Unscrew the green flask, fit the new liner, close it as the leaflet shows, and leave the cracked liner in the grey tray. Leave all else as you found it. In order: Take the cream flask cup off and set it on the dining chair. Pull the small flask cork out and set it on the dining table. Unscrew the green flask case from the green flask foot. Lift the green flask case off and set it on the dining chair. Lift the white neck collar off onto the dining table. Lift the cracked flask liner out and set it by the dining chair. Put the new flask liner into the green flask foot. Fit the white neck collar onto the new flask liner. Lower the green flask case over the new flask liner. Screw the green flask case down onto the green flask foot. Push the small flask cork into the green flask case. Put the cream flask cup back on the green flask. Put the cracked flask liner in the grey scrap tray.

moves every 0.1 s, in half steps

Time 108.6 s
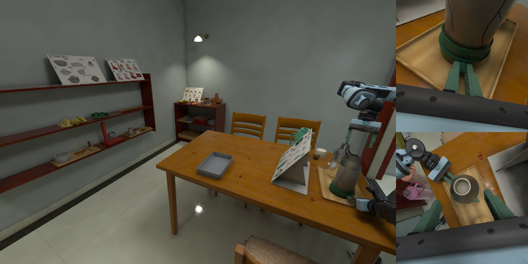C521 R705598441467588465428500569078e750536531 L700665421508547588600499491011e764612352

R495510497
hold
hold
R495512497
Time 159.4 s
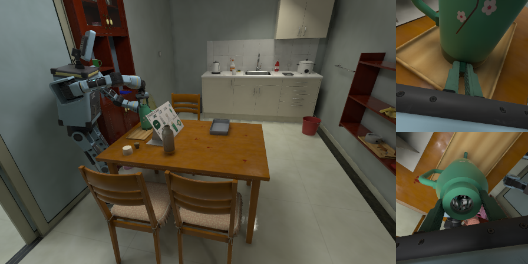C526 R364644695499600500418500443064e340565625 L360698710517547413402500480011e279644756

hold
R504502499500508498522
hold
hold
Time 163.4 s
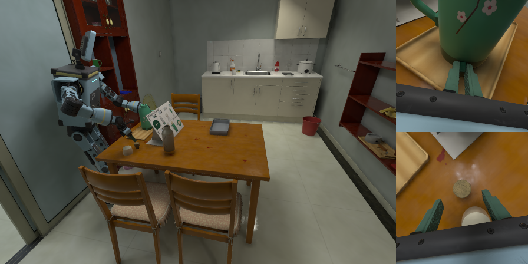C526 R362680593530591530570501429072e306586528 L360698709518547413402500479011e278645756

hold
hold
R505512505
R511526508
R514540513498500500500
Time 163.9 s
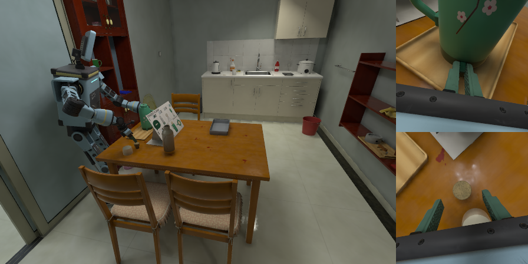C526 R363683594529591530570501429072e308587529 L360698709519547413402500479011e278645756

R516546515
R514542514500500498500
R512534510
R507522505
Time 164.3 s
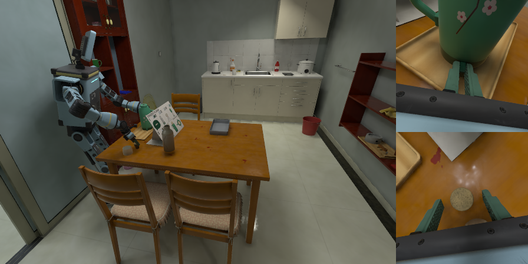C526 R366692597530591530570500429072e313592534 L360698709518547413402500479011e278645756

R503512505
R502506502
hold
hold
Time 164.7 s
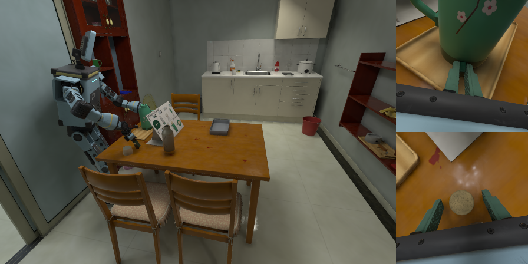C526 R366694598530591530570500429072e314593535 L360698709518547413402500479011e278645756

R500500500500500500460
R500500500500500500460
R500500500500500500460
R500500500500500500466
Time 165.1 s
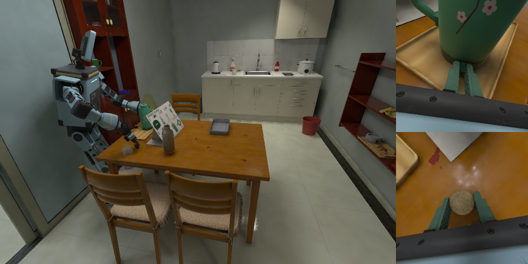C526 R366694598530591530570500429041e314593535 L360698709518547413402500479011e278645756

hold
hold
R500496500
R500476500
R500450500e490470486
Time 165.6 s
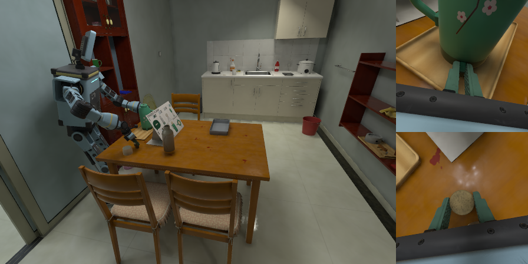C526 R367692598530591530570500429041e314592534 L360698709518547413402500479011e278645756

R498420500500498500500
R498398500500496502500
R498390500500494502500
R500390502500492500500
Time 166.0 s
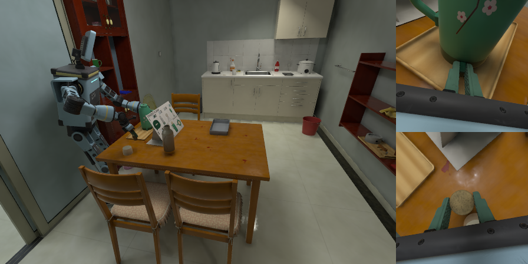C526 R366671597530591530572500431041e307583529 L360698709518547413402500479011e278645756

R500390502500492500500
R498390502500494502500e472468483
R498388502500492502500e478470488
R500390502500492500500e481474491
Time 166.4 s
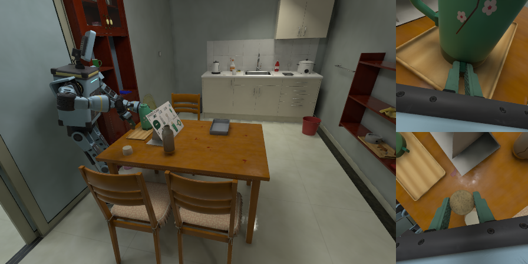C526 R366646598528591532576500435041e301576525 L360698709518547413402500479011e278645756

R499396508500494500500
R499406518500494500500
R498422536500492500500
R497442554500492502500
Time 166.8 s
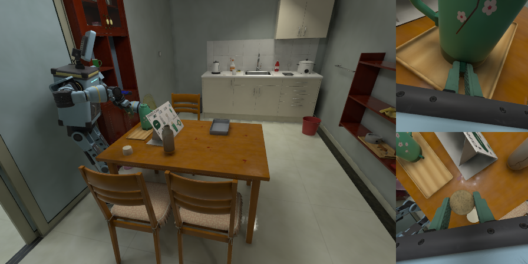C526 R366626602526591533579499439041e301572525 L360698709518547413402500479011e278645756

R498462575500494500500
R497480591500494500500
R495492603500492500500e570468556
R494496610502492500500e572468567
